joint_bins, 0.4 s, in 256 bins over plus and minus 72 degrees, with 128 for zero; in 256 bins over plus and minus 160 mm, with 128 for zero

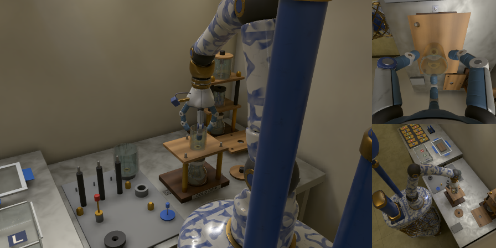R joints 3 11 -11 114 3 55 17, 437 -86 214, 0 0 -100, 84 -54 0, 66, tips 0 -41 146, 36 21 146, -36 20 146. Torso joints 519. Base. Camera -299 462 676, 75 -51 -43, -55 -84 3

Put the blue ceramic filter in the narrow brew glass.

128 124 128 124 127 136 129 122 128 128 128 128 128 128 128 128 128 128 128 128 128
